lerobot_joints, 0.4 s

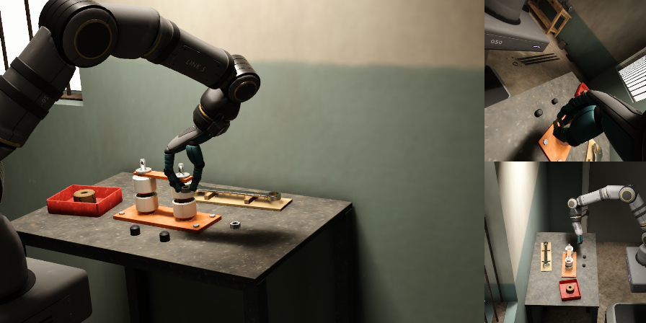R joints 44 37 27 86 16 79 -125, 449 -92 897, 1 -1 -100, -16 99 -1, 12, tips 12 27 104, 20 52 105, 6 52 105. Torso joints 492. Base. Camera -609 -860 1319, 82 50 -28, 51 -86 -6
{"j1.pos": 44.4, "j2.pos": 36.5, "j3.pos": 26.7, "j4.pos": 86.2, "j5.pos": 16.4, "j6.pos": 79.4, "j7.pos": -124.8, "grip.pos": 15, "thumb_x.pos": 12.4, "thumb_y.pos": 27.3, "thumb_z.pos": 103.7, "index_x.pos": 20.0, "index_y.pos": 52.2, "index_z.pos": 105.1, "middle_x.pos": 5.5, "middle_y.pos": 51.6, "middle_z.pos": 104.6, "t1.pos": 492.5, "forward.pos": 0.0, "left.pos": 0.0, "turn_left.pos": 0.0}

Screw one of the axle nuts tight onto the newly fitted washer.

{"j1.pos": 27.2, "j2.pos": 52.3, "j3.pos": 30.6, "j4.pos": 53.1, "j5.pos": 0.2, "j6.pos": 107.3, "j7.pos": -137.1, "grip.pos": 0, "thumb_x.pos": 13.5, "thumb_y.pos": 32.6, "thumb_z.pos": 102.2, "index_x.pos": 19.5, "index_y.pos": 48.6, "index_z.pos": 104.1, "middle_x.pos": 5.5, "middle_y.pos": 51.7, "middle_z.pos": 104.3, "t1.pos": 492.5, "forward.pos": 0.0, "left.pos": 0.0, "turn_left.pos": 0.0}
